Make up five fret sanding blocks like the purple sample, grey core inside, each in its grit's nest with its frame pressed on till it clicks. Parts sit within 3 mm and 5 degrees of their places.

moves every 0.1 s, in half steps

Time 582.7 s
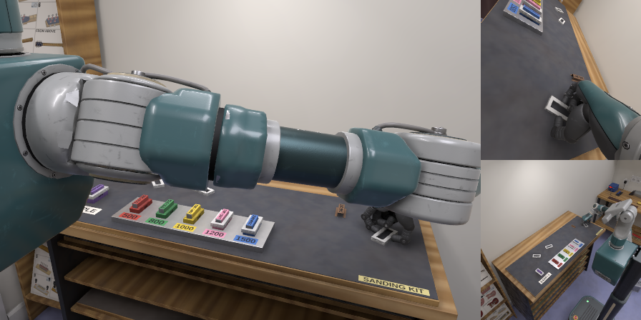C521 R585612419500600500432500574016t517525606i518567607m507544571r490540563l479539557e556539343

Rm500500497
Rm500500497r500500497
R499494498m500500497r500500497l500501498
R499470498
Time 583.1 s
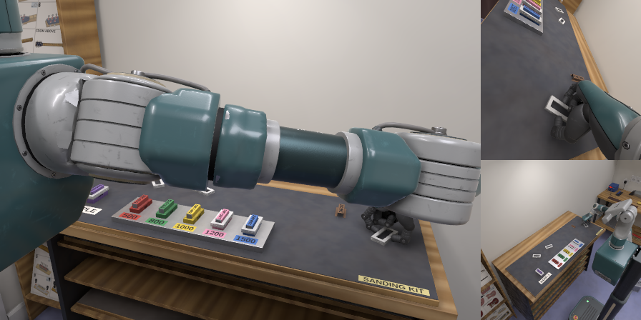C521 R585611419500600500432500574015t517525606i517567608m507544567r491540560l479539554e556539343

R494444499m500501498r499501498
R480434501500498500500
R463444502500494500500m500501498l500501499
R440466505500492500500
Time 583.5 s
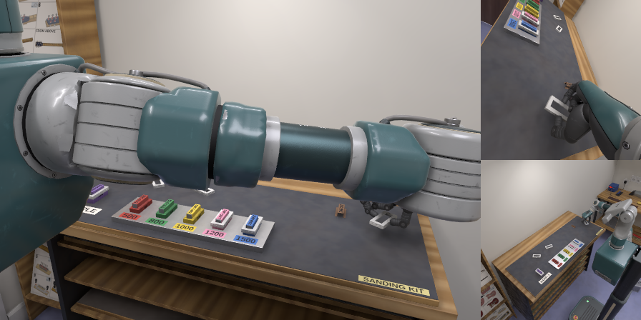C521 R582600419500600501431500573016t517525606i517567608m507545565r490541558l479540553e556535338

R419484509500490500500r500502499l500501499
R406494511500488500500
R399494512500486500500e501488489
R396496512500486500500
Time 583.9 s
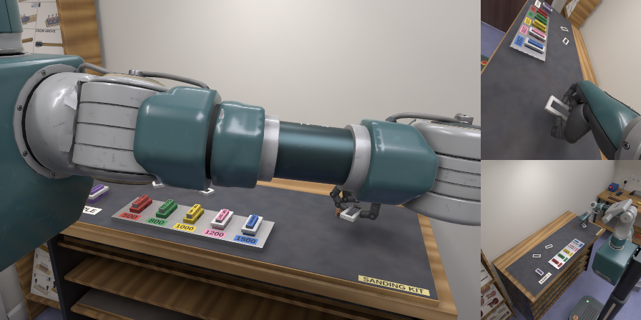C521 R564598422501600500425500566016t517525606i517567608m507545564r490542557l479541552e556533334

R395494513500486500500
R396496512500486500500
R398496513501486502500
R396498512500488503500
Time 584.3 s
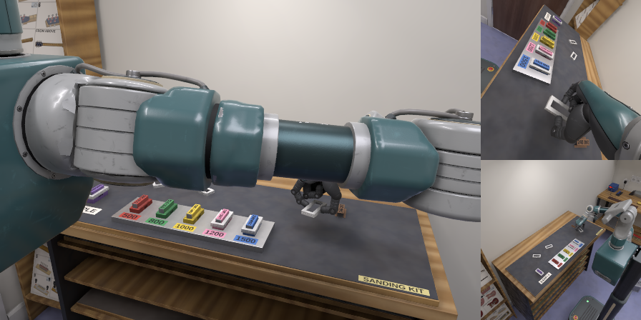C521 R542597425501600500419500559016t517525606i517567608m507545564r490542557l479541552e556533334

R395500513500488500500
R396500512500486500500
R396498512500486500500
R396500512500486500500e499506537
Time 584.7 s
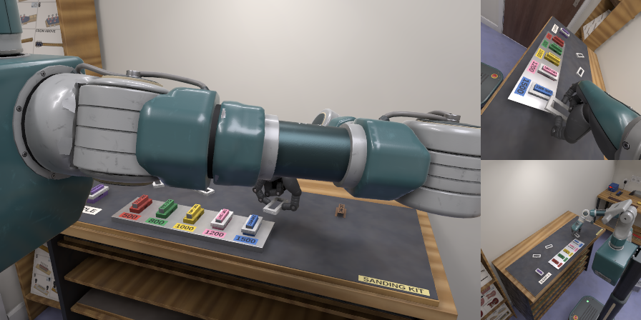C521 R521598427501600500414501551016t517525606i517567608m507545564r490542557l479541552e556535340

R396500512501486502500e496506547
R398502513501486502500
R398502513500488500500
R396502512500488500500
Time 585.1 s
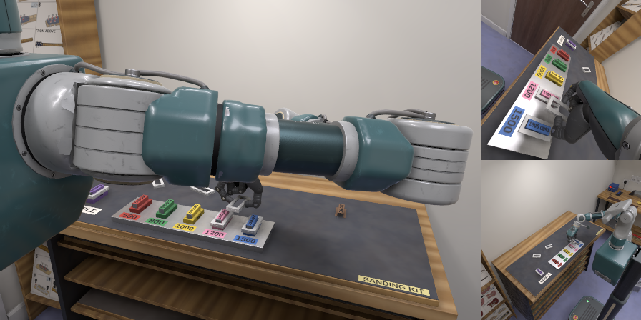C521 R500598430500600500409500542016t517525606i517567608m507545564r490542557l479541552e555537350

R398502511500486500500
R408504510500488500500e485510561
R421506510500490500500e486508553
R441510507501492502500e487508538
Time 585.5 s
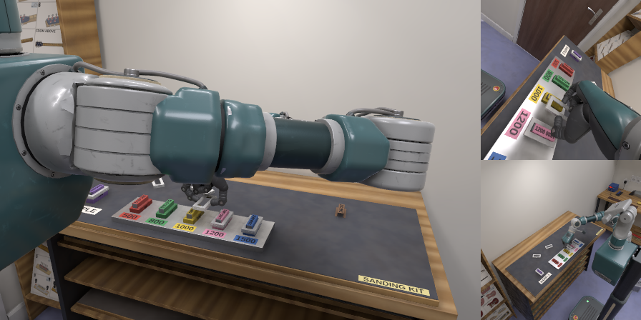C521 R481599433500600500406501534016t517525606i517567608m507545564r490542557l479541552e552539363

R461514503
R482510499500498500500
hold
hold
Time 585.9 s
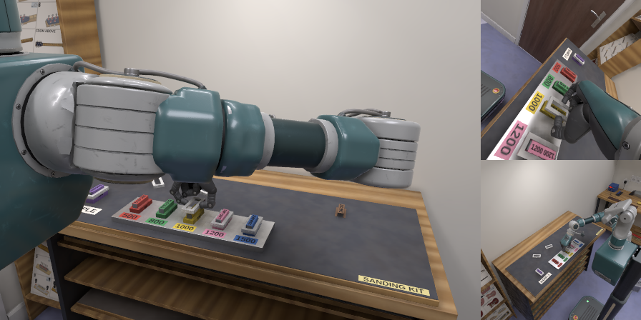C521 R476601433500600500405500532016t517525606i517567608m507545564r490542557l479541552e551541367

hold
R498502501488500504500
R498508501479500509500
R498512501481498508500
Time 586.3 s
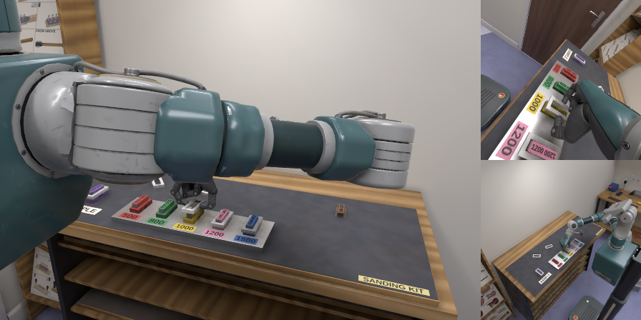C521 R476602433496599490405499532016t517525606i517567608m507545564r490542557l479541552e550542369

R499510498490500503500
R496504495
R495502494502500499500
R496504495512500496500
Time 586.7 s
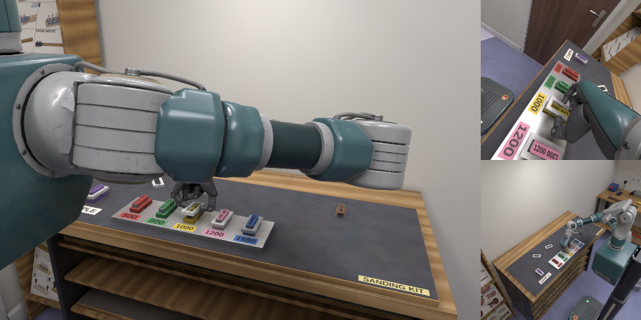C521 R476604433496599489405499531016t517525606i517567608m507545564r490542557l479541552e549543369

R497506497521500494500
R497508497516500495500
R499508498510500497500
R497508500
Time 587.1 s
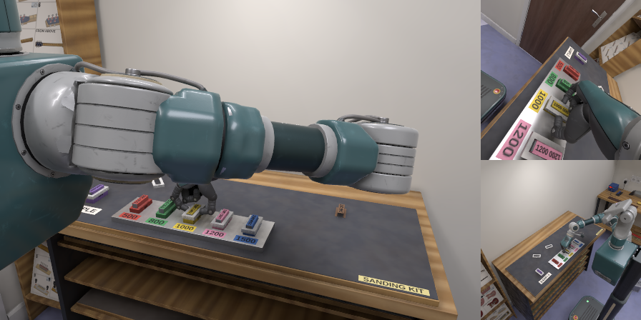C521 R476605433499600499405499531016t517525606i517567608m507545564r490542557l479541552e550543367

R497508500
hold
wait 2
Rt500501499i500497499
R497498500t499500500i500499500
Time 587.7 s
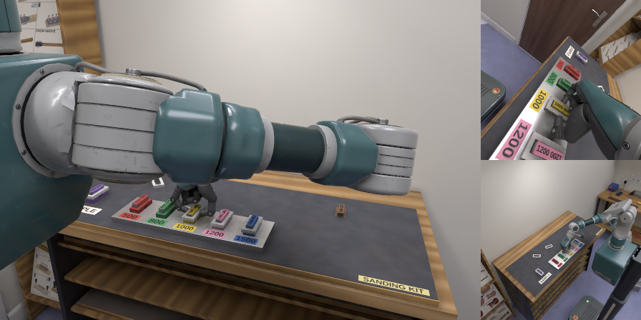C521 R476606433499600499405499531016t517525606i517567608m507545564r490542557l479541552e550543366

Rt500499500i500501500
R499496498t500498500i500502500
R497494497t500497500i500502500
R496490498502500499500i500502500
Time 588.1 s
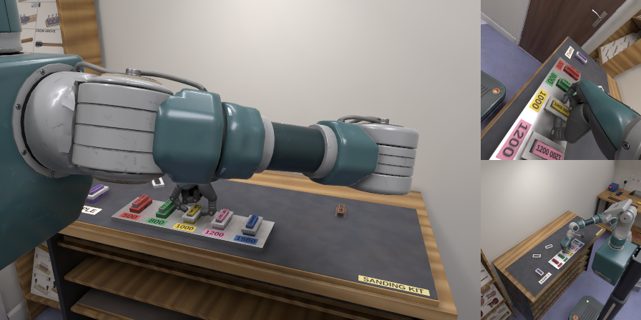C521 R476605433499600500405499531020t517523607i517570608m507545564r490542557l479541552e550543366

R497486500t500499500i500502500m500500501r500500501l500500501
R497486500m500499505r500498503l500499504
Rm500499507r500497504l500499503
Rm500499507r500497504
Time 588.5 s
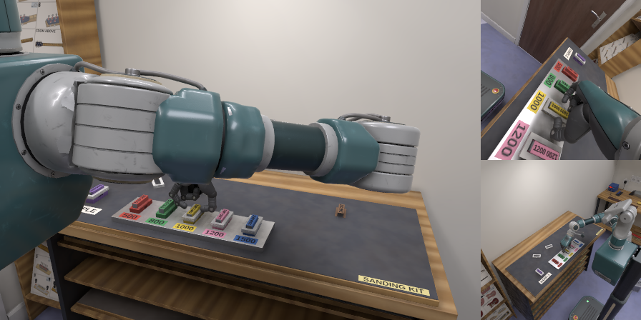C521 R476603433499600500405499531020t517522606i517571608m507544570r490540561l478540555e550542366

R497498497m500500505r500498503l500500502
Rr500500502
Rt500503500i500497500m500500502r500501504l501499504
R497500500t500505500i500494500
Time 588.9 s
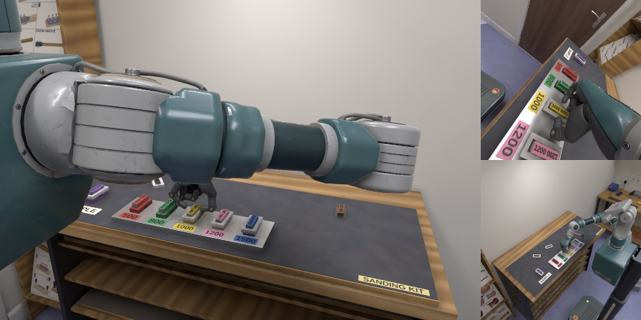C521 R476603433499600500405499531018t517523607i517570608m507544574r490539565l479540558e551542366

hold
Rt500503500i501494500
Rt500502500
Rt500502500
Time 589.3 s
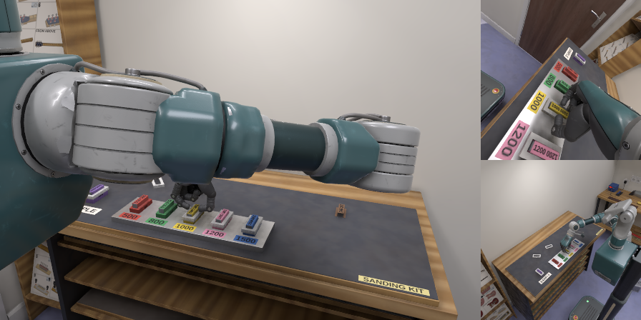C521 R476603433499600500405499531010t517528607i518563608m507543574r490540566l479539559e550542366

Rt500502500
Rt500502500
Rt500501499i500497498r500501499
R499504498t500501500i500500499r500501500
R499510498t500501500
R497520500i500501501
